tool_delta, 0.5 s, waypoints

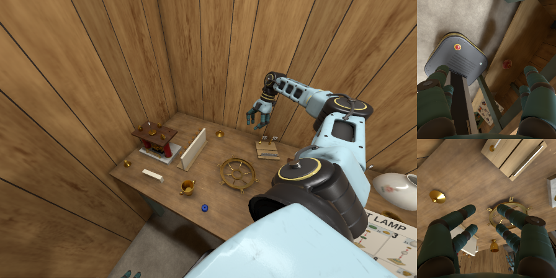R 238 457 564, -21 97 -14, 54 -1 -84, 32, tips 19 -24 131, 19 24 131, -19 24 131, -19 -23 131. L -254 665 -57, 21 92 33, 4 -35 94, 112, tips 19 66 131, 19 -66 131, -19 -66 131, -19 66 131. Base. Head -42 45. Camera 1413, 0 71 71, 100 0 0

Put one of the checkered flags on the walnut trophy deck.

R522521519473492409499t500500500i500500500m500500500r500500500 L500500500500500500500 B500500500
